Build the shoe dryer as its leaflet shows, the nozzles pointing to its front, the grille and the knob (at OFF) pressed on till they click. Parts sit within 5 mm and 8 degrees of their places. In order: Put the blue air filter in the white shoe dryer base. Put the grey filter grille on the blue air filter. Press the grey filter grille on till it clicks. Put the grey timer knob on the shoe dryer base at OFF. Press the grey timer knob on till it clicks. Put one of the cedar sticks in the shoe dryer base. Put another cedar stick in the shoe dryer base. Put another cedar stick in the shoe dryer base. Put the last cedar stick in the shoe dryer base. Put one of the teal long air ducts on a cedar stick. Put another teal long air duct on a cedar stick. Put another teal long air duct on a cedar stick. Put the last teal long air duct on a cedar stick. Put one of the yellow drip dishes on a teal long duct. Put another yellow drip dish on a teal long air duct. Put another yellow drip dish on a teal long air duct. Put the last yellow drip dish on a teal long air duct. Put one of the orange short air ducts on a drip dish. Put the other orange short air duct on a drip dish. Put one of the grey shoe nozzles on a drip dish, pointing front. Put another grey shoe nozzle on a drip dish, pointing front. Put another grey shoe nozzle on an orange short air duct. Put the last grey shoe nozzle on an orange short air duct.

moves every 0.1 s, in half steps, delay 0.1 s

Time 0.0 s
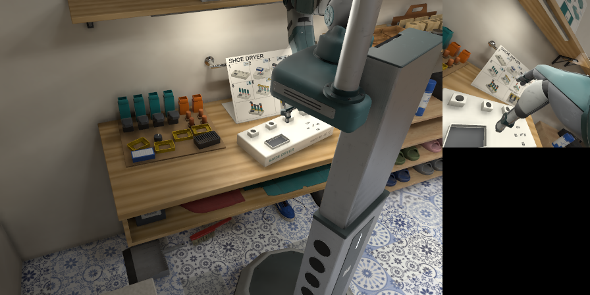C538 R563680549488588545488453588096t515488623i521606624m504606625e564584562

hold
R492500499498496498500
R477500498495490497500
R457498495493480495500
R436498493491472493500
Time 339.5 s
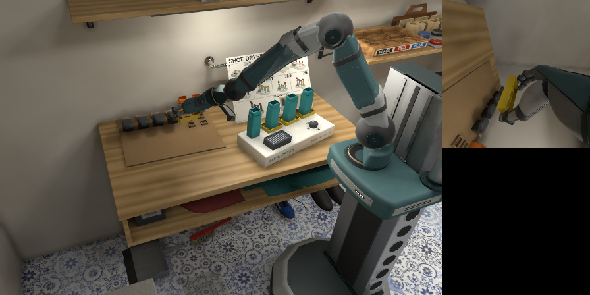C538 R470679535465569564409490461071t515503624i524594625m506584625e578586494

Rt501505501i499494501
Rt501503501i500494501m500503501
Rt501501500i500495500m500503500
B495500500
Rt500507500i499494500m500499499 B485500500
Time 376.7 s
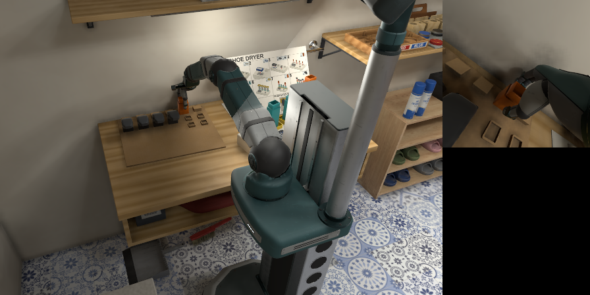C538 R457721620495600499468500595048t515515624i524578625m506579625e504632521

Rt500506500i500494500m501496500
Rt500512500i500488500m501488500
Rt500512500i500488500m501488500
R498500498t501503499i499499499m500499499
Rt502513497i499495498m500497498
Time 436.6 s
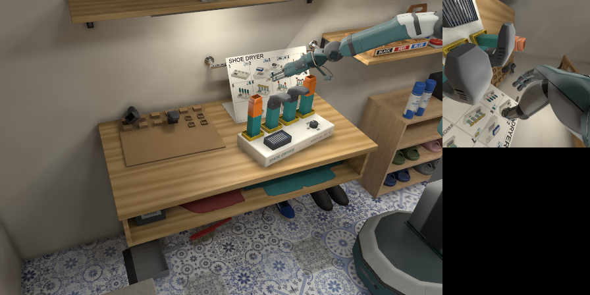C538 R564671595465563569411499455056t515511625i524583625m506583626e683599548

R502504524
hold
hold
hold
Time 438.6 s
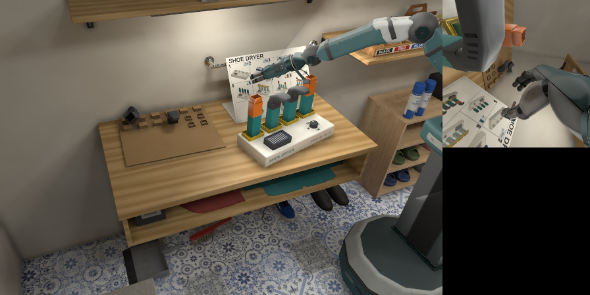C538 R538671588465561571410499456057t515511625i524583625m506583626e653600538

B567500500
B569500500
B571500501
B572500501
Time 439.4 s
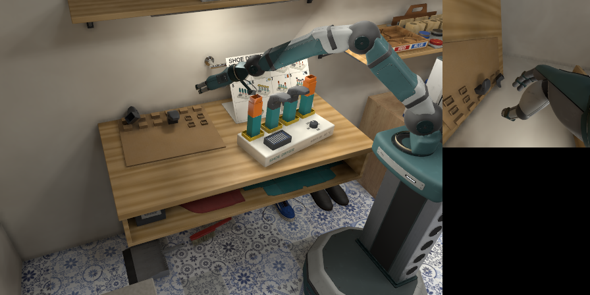C538 R486672567465561571410499456057t515511625i524583625m506583626e605600518

B560500501
B554500501
B548500500
B541500500
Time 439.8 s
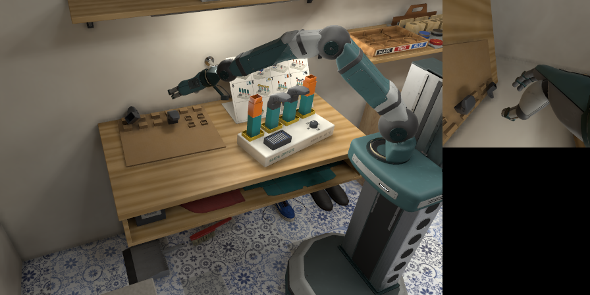C538 R459672556465561571410499456057t515511625i524583625m506583626e576600506

B534500500
B526500500
B518500500
B509500500
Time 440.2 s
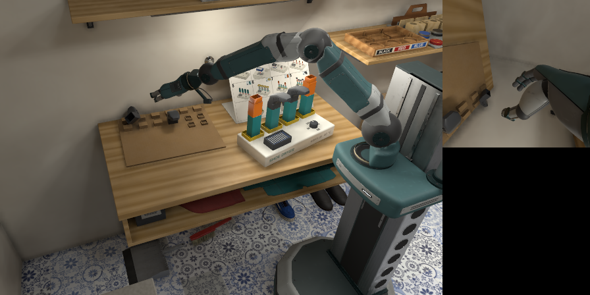C538 R446672551465561571410499456057t515511625i524583625m506583626e565600501

hold
hold
hold
B491500499
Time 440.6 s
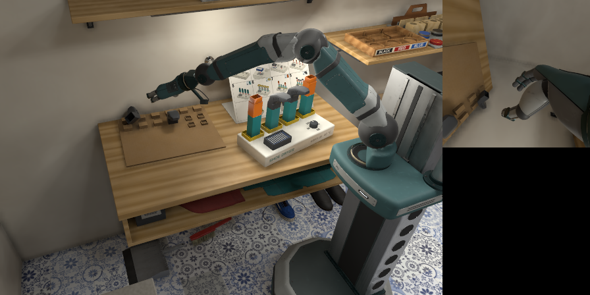C538 R446671550464561570410499456057t515511625i524583625m506583626e565600501

B476500497
B465500495
B465500495
B476500496
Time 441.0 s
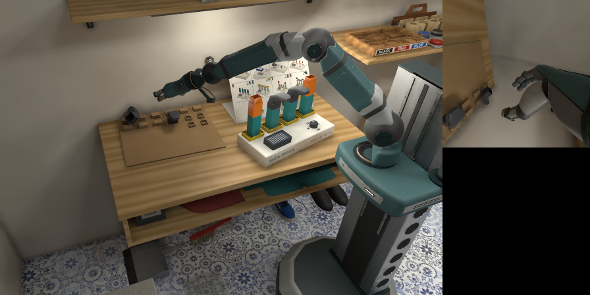C538 R456671556465561571410499456057t515511625i524583625m506583626e576600506

hold
hold
hold
hold
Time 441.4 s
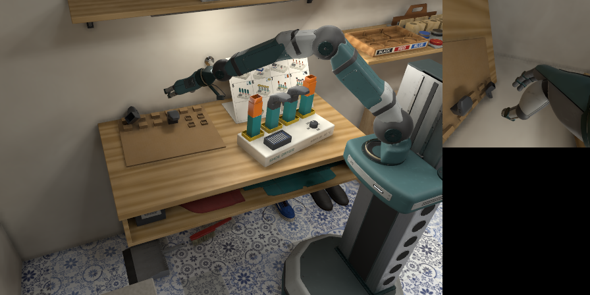C538 R460672558465561571410499457057t515511625i524583625m506583626e578600508

hold
hold
hold
hold
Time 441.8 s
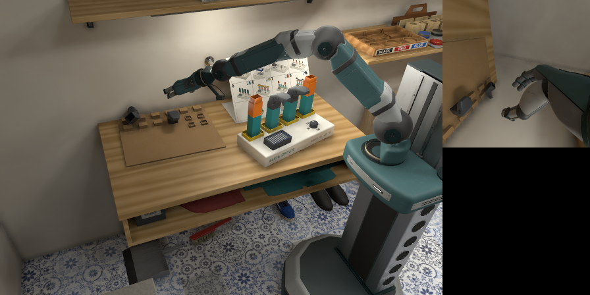C538 R460672558465561571410499457057t515511625i524583625m506583626e578600507

R496512511500502500500
R492526522
R486544539500504500500
R482556550500506500500
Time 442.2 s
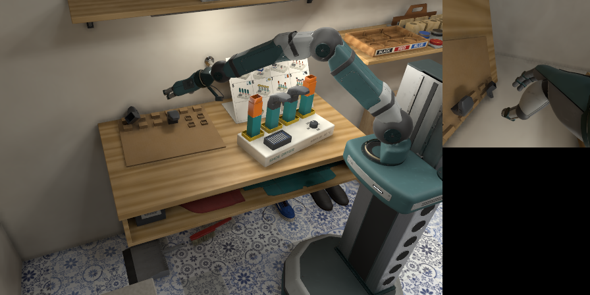C538 R459675561466561571409499458057t515511625i524583625m506583626e575604510

R479566556500506498500
R478570559500506498500
R478572563500508500500
R478570561500506500500
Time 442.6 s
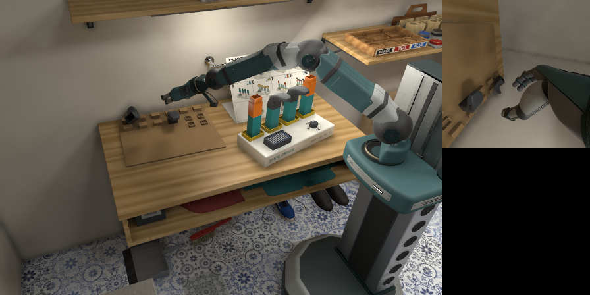C538 R454690574471562573407500463057t515511625i524583625m506583626e568619517

R479566556500506500500
R482558550500506500500
R486542539
R490528526500502500500
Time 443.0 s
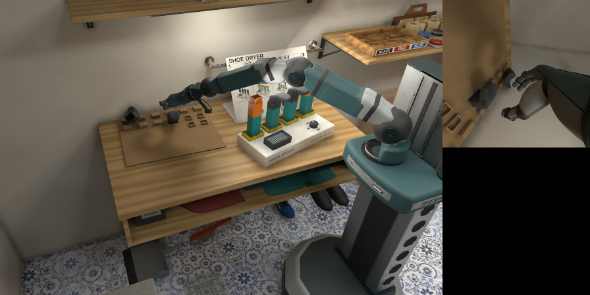C538 R450703586474563573406501467057t515511625i524583625m506583626e563636523

R496514513
hold
hold
hold
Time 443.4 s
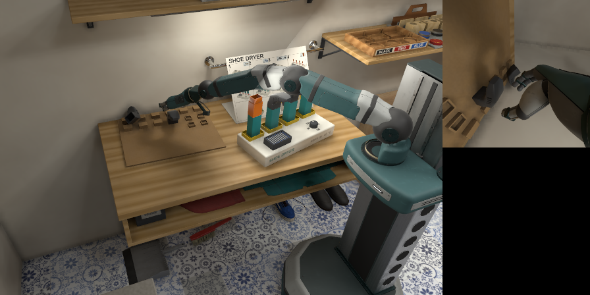C538 R449706588475563574405501468057t515511625i524583625m506583626e563639524

R500512498500500502500
R499526496
R500540498
R500544500
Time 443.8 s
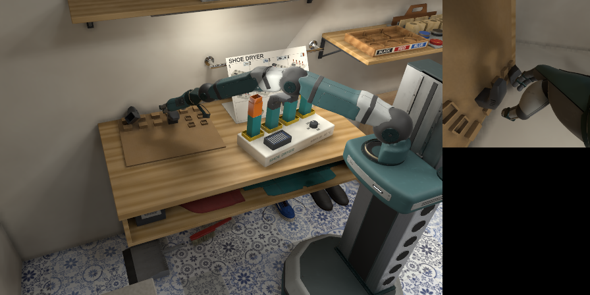C538 R449711588475563574405500468057t515511625i524583625m506583626e562642524

R500538500
R500526500
R500512498
hold
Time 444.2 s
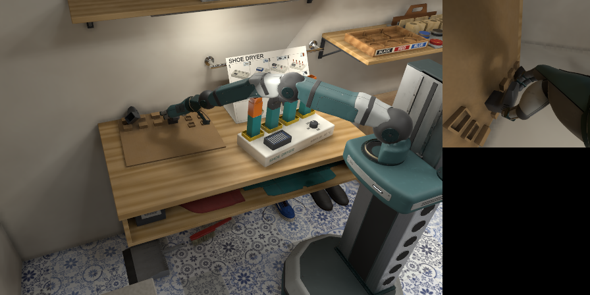C538 R449717588475562574405500468057t515511625i524583625m506583626e561646524

R500500500
Rt500506500i500494500m500494500
R500500500t500512500i500488500m500488500
Ri500488500m500488500
Rt500507499i500497500m500497499
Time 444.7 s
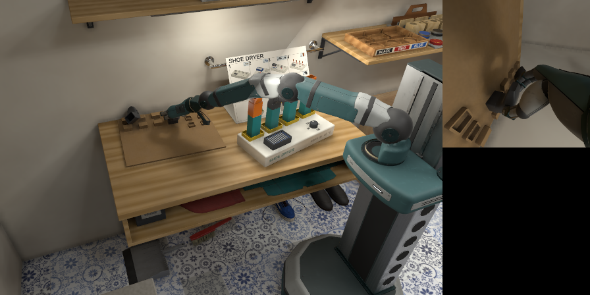C538 R449717588475562574405500468046t515516625i524577626m506577626e561646524

Rt501519495i499494498m500494497
Rt503531491i498488497m500488495
Rt503531490i498485496m500486495
Rt503532490i498482496m499482495
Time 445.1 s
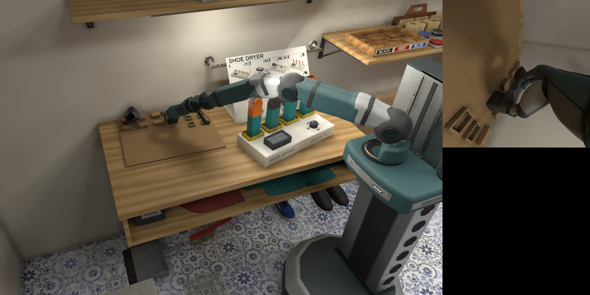C538 R449717588475562574405500468039t515521624i524575625m506575625e561646524

hold
hold
Rt503533489
R500496500
R500484500
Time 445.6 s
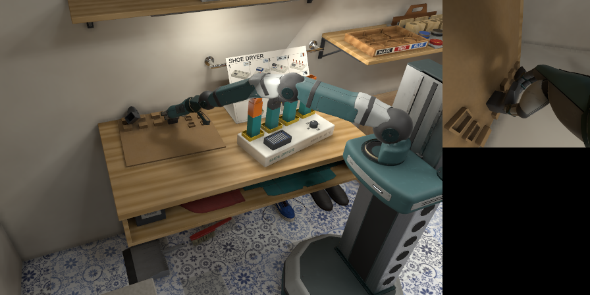C538 R449717588475562574405500468039t515521624i523574625m506574625e561646524

R500466498t503532490m500484495
R501444492500498500500
R501428482t503531490i499484496
R499426458498496498500
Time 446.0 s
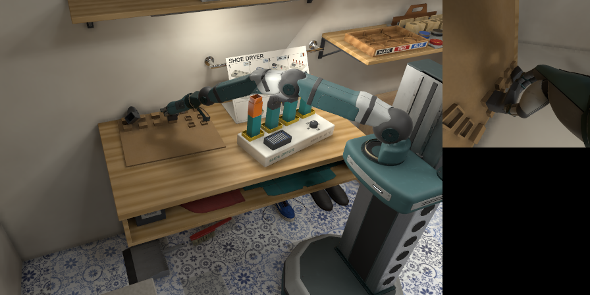C538 R449708587474562574406500467039t515521624i523574625m506574625e562637523

R498432431498492498500t503529491m500485495
R496438419496492499500i498485497
R495440416495492497500m499485495
R496440418495492497500
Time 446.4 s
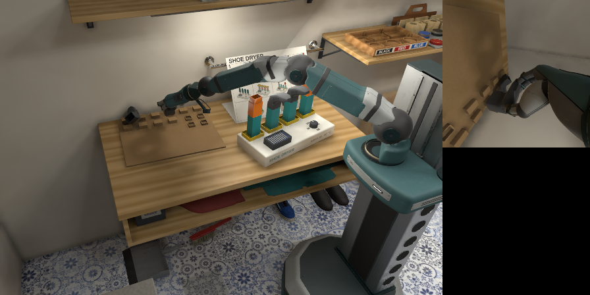C538 R448694572471564571407500462039t515521624i524574625m507574625e565622515

R498438417495492497500
R497440415495490497500
R495440416495490497500
R495440416493492497500
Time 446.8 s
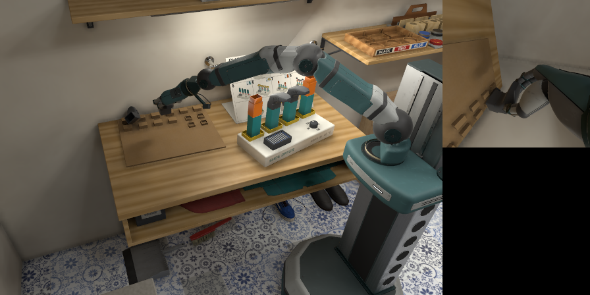C538 R448681554467567567410501455039t516521624i523574625m506574625e569611507

R495438416494492499500
R495438416496490499500
R495440416495490497500
R495440416495490497500
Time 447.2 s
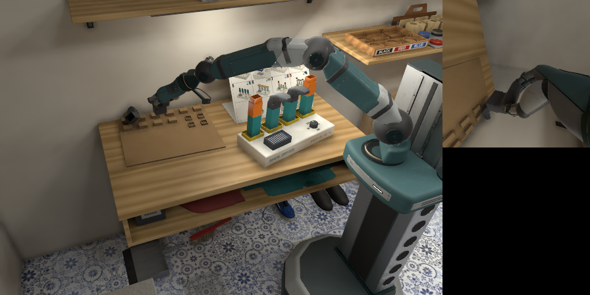C538 R447668536464570562414500450039t516521624i523574625m506574625e572604500

R497440415496490499500t501529491
R498442419496492499500
R497448427495492497500
R496462444496494499500
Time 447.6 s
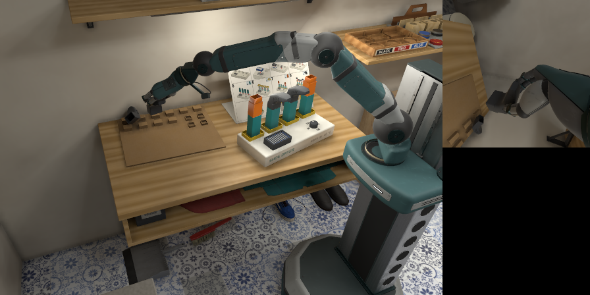C538 R446655518461572557417500444039t515521624i523574625m506574625e575599494

R497474462
R499486480498498500500
hold
hold
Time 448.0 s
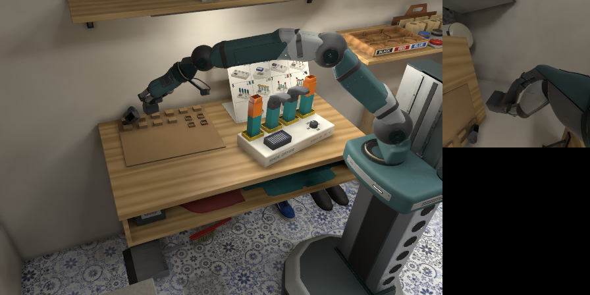C538 R446651512460573555419499442039t515521624i523574625m506574625e576599492

hold
hold
B495500500
B486500500
B474500500
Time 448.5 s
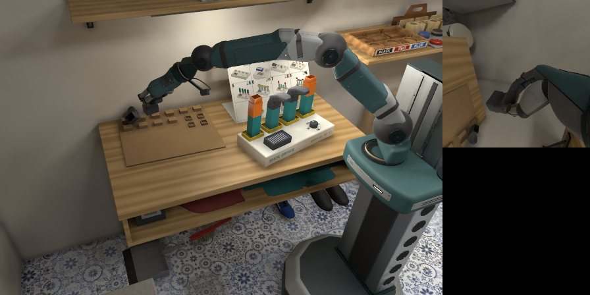C538 R446651512460573555419499442039t515521624i523574625m506574625e578599493

B464500499
B456500499
B449500499
B442500499
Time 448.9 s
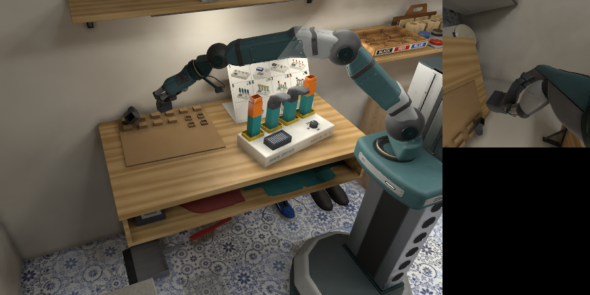C538 R459651517460573555419499442039t515521624i523574625m506574625e589599498

B437500499
B433500499
B432500500
B431500500
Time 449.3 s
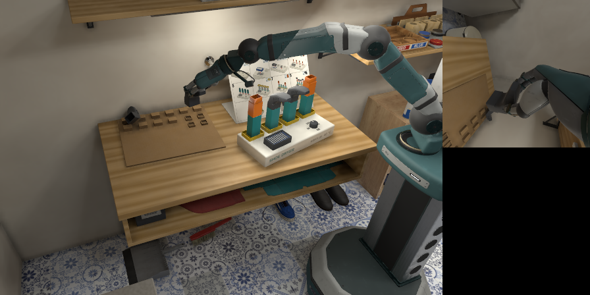C538 R484651527460573555419499442039t515521624i523574625m506574625e614599508

B433500500
B436500500
B441500500
B447500500
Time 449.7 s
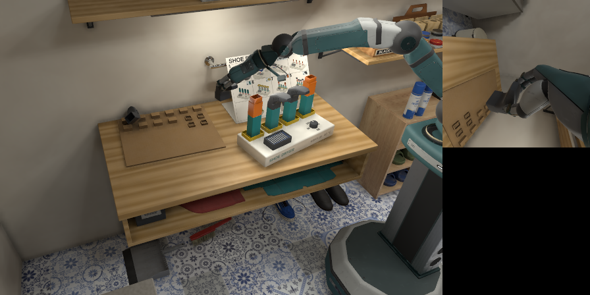C538 R511651537460573555419499442039t515521624i523574625m506574625e641599518

B455500500
B464500500
B474500500
B484500500
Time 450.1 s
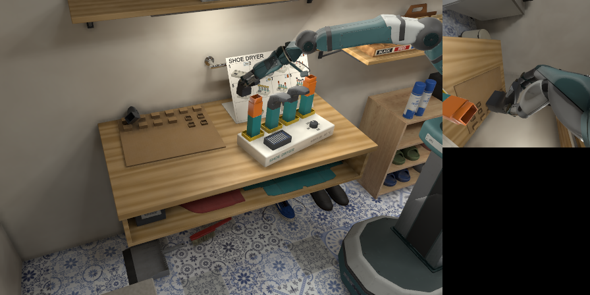C538 R531651545460573555419499442039t515521624i523574625m506574625e662599526

hold
hold
hold
hold
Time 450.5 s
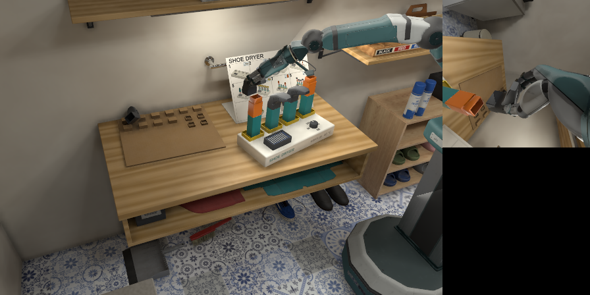C538 R533651546460573555418499442039t515521624i523574625m506574625e663599527

hold
hold
R502502500
R517510505
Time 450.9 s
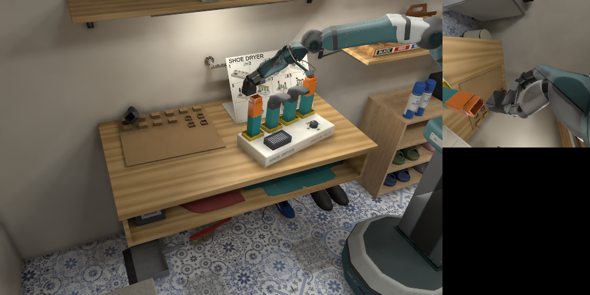C538 R533651546460573555419499442039t515521624i523574625m506574625e663599527

R530518511502502502500
R535522514
R533520513
R520512509502500500500
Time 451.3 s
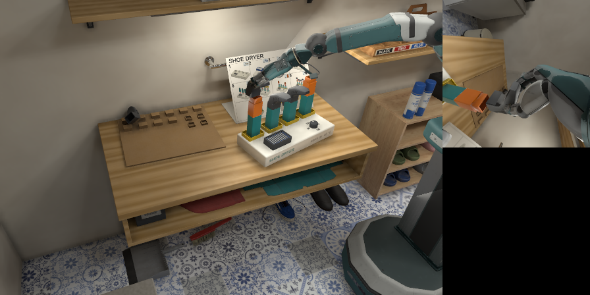C538 R539655548460572556418499443039t515521624i523574625m506574625e668594527

hold
hold
hold
hold
R510502498500502512500
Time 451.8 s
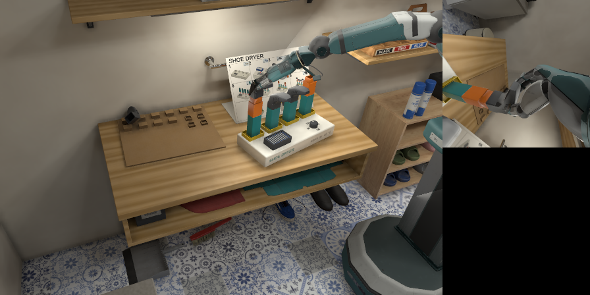C538 R541656549460572556418499443039t515521624i523574625m506574625e669594527

R518506499500502522500
R520508499502500522500
R512508500502500514500
R500508500501500506500
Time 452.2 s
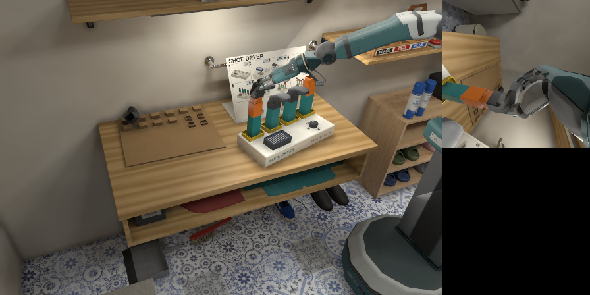C538 R544657549451566557419489443039t515521624i523574625m506574625e673590527

R494502501
R494500501500500498500
R494500501499500494500
R492500501498500490500
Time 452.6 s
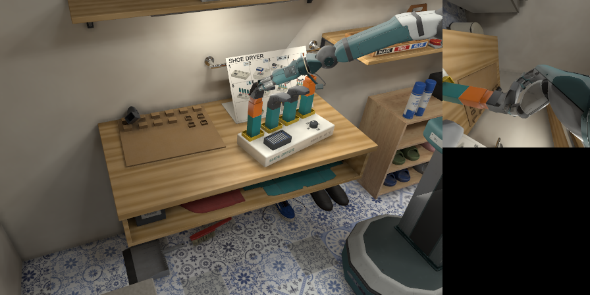C538 R543657549450565557419488443039t515521624i523574625m506574625e672591527

R490500502498500486500
R490500502497500484500
R492500501498500486500
R496500499499500492500
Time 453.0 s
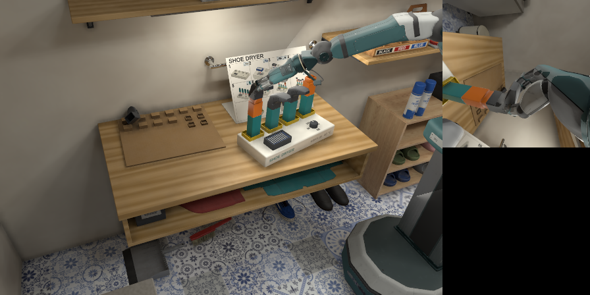C538 R541658549458571556418496443039t515521624i523574625m506574625e669594527

Rt502528492i499485497
hold
hold
R500508500
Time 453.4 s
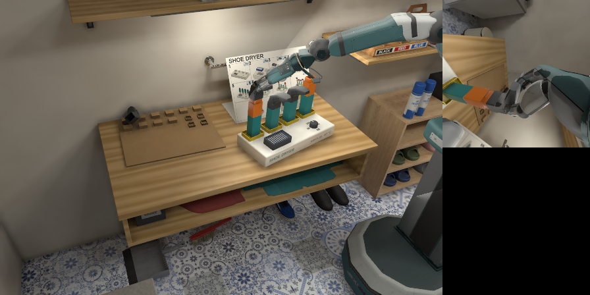C538 R541658549459572556418498443039t515521624i524574625m506574625e669594527

R500518500
R500522500
R500518500
R502510500
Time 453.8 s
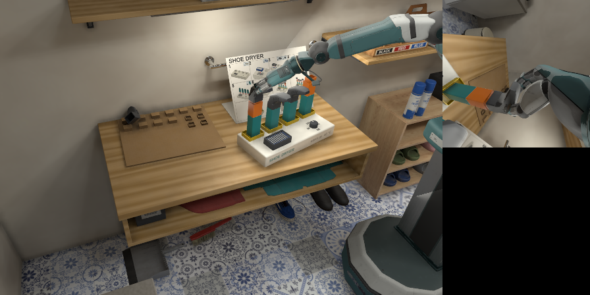C538 R541661549459572556418498443039t515521624i524574625m506574625e668595528

hold
R500500500
hold
hold
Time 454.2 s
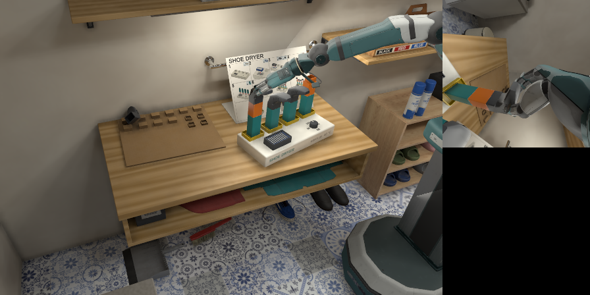C538 R541662549459572556418498443039t514520624i524574625m506574625e668595528

hold
Rt501514497i500493499m500493498
Rt500499500i500499500m500499500
Rt500498500i500502500m500502500
Rt500497500i500504500m500504500
Rt500493500i500508500m500508500
Rt501493500
